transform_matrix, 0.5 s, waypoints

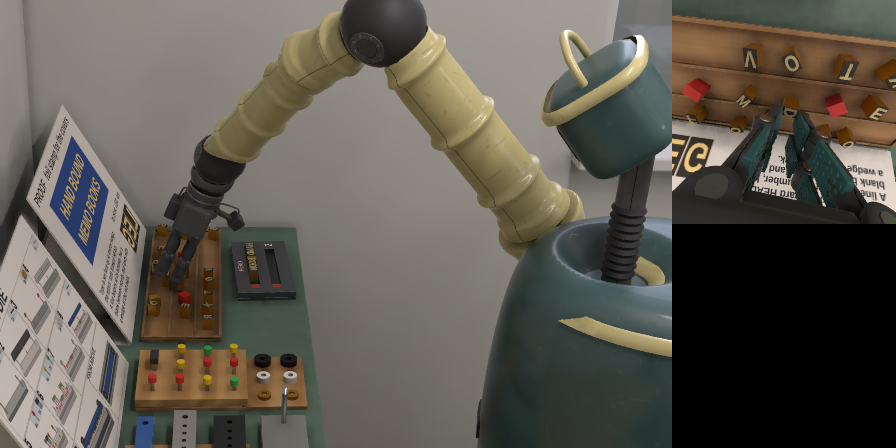R 763 -347 55, 36 3 -93, -9 100 0, 16. Base. Camera 214 1326 997, 14 -89 -43, -98 -18 5
matrix: -0.928 -0.093 0.360 0.763 -0.086 0.996 0.034 -0.347 -0.361 0.001 -0.932 0.055; gripper: 0.016
base: 0.000 0.000 0.000

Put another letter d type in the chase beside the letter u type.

matrix: -0.884 -0.333 0.328 0.747 -0.302 0.942 0.145 -0.353 -0.357 0.029 -0.933 0.086; gripper: 0.000
